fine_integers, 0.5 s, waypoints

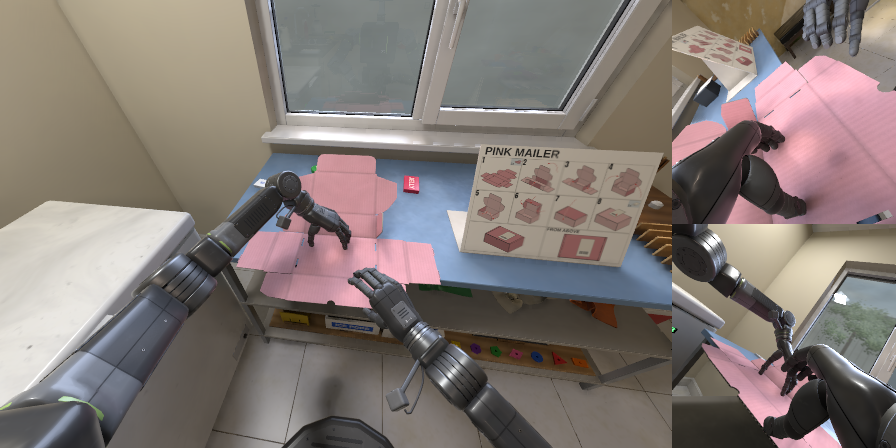R 402 -14 54, 57 52 -64, 47 42 77, 67, tips 15 6 124, 21 88 125, 4 88 125, -12 89 122, -27 90 109. L 584 87 16, 2 0 -100, -4 100 0, 84, tips 14 1 125, 21 -100 126, 4 -95 124, -13 -99 122, -28 -99 105. Base. Head 6 38. Camera 124 7 543, 72 8 -69, 11 -99 -1
40176,-1416,5413,10476,23407,11065,6721,1508,563,12433,2090,8775,12518,395,8794,12513,-1244,8894,12186,-2718,9047,10876,58429,8731,1619,-671,31233,-8,8373,1393,130,12464,2098,-9984,12554,396,-9502,12416,-1266,-9937,12176,-2800,-9917,10507,0,0,0,1064,6644

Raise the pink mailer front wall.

42519,4005,1122,11032,22623,11083,6706,1512,611,12434,2084,8713,12513,399,8758,12516,-1241,8858,12187,-2692,8986,10903,58181,9176,193,-710,31375,127,8756,1457,255,12516,2108,-9997,12552,445,-9802,12525,-1271,-9963,12180,-2783,-9988,10458,15,15,2,1064,6644
